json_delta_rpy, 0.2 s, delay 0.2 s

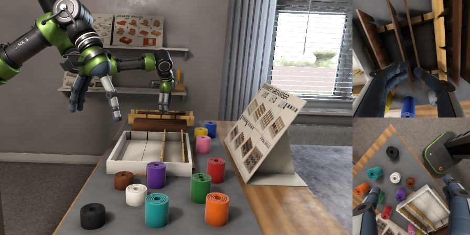R 416 -246 243, 0 0 -100, -82 58 0, 126, tips 0 -75 146, 12 74 147, -12 74 147. L 574 381 107, -2 -4 -100, 31 95 -4, 11, tips 0 14 145, 12 -13 147, -12 -14 147. Base. Camera 607 -985 415, 1 97 -24, 100 0 4

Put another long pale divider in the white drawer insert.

{"left": {"position": {"x": 0.0, "y": 24.7, "z": -7.0}, "rotation": {"roll": -0.3, "pitch": 0.1, "yaw": 4.9}}}
